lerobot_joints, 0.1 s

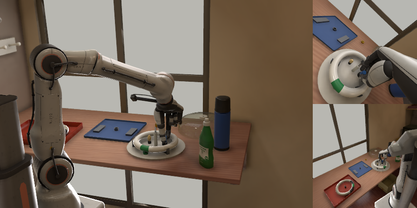R joints 37 -2 116 24 56 -89, 515 -194 824, -1 0 -100, 96 26 -1, 12, tips 21 50 176, 33 82 178, 9 84 178, -14 61 80, -32 60 72. Torso joints 278. Base. Camera -749 -806 1433, 85 43 -31, 44 -90 -3
{"j1.pos": 36.6, "j2.pos": -1.7, "j3.pos": 116.5, "j4.pos": 23.8, "j5.pos": 56.1, "j6.pos": -89.0, "grip.pos": 9, "thumb_x.pos": 21.5, "thumb_y.pos": 49.5, "thumb_z.pos": 176.0, "index_x.pos": 33.3, "index_y.pos": 81.6, "index_z.pos": 177.7, "middle_x.pos": 8.8, "middle_y.pos": 84.4, "middle_z.pos": 177.5, "ring_x.pos": -14.2, "ring_y.pos": 60.6, "ring_z.pos": 79.8, "little_x.pos": -31.8, "little_y.pos": 59.6, "little_z.pos": 72.4, "t1.pos": 278.0, "forward.pos": 0.0, "left.pos": 0.0, "turn_left.pos": 0.0}

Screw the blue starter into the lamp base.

{"j1.pos": 38.9, "j2.pos": 4.9, "j3.pos": 109.2, "j4.pos": 21.3, "j5.pos": 71.7, "j6.pos": -110.8, "grip.pos": 9, "thumb_x.pos": 21.4, "thumb_y.pos": 49.8, "thumb_z.pos": 176.0, "index_x.pos": 33.7, "index_y.pos": 81.2, "index_z.pos": 177.9, "middle_x.pos": 8.8, "middle_y.pos": 84.3, "middle_z.pos": 177.5, "ring_x.pos": -13.9, "ring_y.pos": 61.0, "ring_z.pos": 79.6, "little_x.pos": -31.4, "little_y.pos": 59.6, "little_z.pos": 72.4, "t1.pos": 278.0, "forward.pos": -0.1, "left.pos": 0.0, "turn_left.pos": 0.0}
